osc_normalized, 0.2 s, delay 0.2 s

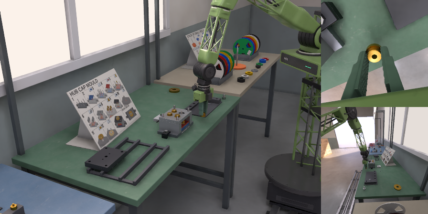R 826 154 39, 0 0 -100, -88 -48 0, 23. Base. Camera 1559 1771 788, -27 -89 -37, -95 30 -2

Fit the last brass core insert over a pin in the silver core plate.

[0.235, 0.071, 0.180, 0.000, 0.000, 0.000, 0.80, 0.000, 0.000, 0.000]
